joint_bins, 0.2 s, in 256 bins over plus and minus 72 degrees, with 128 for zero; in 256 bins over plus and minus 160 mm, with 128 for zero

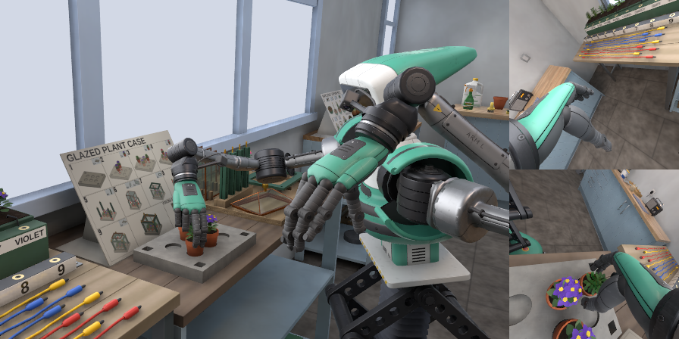R joints 77 20 -57 74 94 -89 -58, 523 2 76, 0 0 -100, -30 95 0, 58, tips 15 10 125, 24 84 126, 6 83 125, -10 41 63, -22 40 57. L joints 98 117 -46 122 95 -95 31, 300 484 302, 0 0 -100, -91 -42 0, 96, tips 15 12 123, 21 -106 124, 4 -106 125, -13 -107 122, -28 -104 102. Torso joints 219. Base. Camera 426 1081 550, -4 -96 -26, -100 3 5

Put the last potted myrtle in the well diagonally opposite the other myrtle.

133 127 130 127 130 124 131 156 128 128 128 128 128 128 128 128 128 128 128 128 128 128 129 128 128 128 128 128 128 128 255 128 128 128 128 128 128 128 128 128 128 128 128 128 128 128 128 128 128 128
